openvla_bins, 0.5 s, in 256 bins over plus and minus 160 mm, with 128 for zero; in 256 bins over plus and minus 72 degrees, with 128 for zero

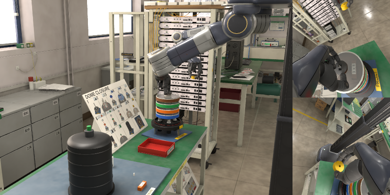R 272 -122 1788, 0 97 25, 71 17 -68, 24, tips 15 25 124, 23 64 125, 6 64 126, -10 42 56, -22 42 51. L 113 -16 1637, 13 97 21, -22 24 -95, 21, tips 16 -22 106, 17 -72 107, 6 -44 69, -10 -40 61, -21 -39 56. Base. Camera 611, 0 -97 -25

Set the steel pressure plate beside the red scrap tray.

128 128 128 128 128 128 23 126 128 128 128 128 128 128 128 128 128 128 128 128 128 128 136 107 103 128 123 127 17 128 128 128 128 128 128 128 128 125 128 127 125 127 127 125 128 128 128
